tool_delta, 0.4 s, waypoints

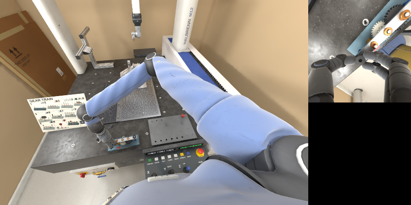R -333 807 309, -1 100 0, 78 1 -62, 15, tips 0 -20 158, 15 18 159, -15 17 158. Base. Camera 873, 0 75 66, 100 0 0

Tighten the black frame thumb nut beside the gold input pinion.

R502501500500500592485t500504498i500497499m500498499 B500500500
